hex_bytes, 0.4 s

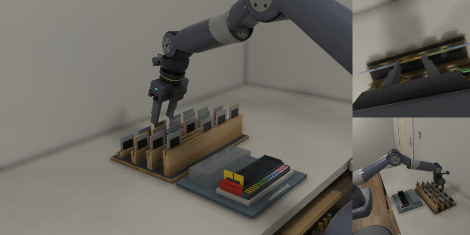R -51 376 1085, -23 95 20, 65 0 76, 55. Base. Camera 458, -1 33 94, 100 3 0

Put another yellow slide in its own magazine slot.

7BD7F98CA8008008007ED800800800
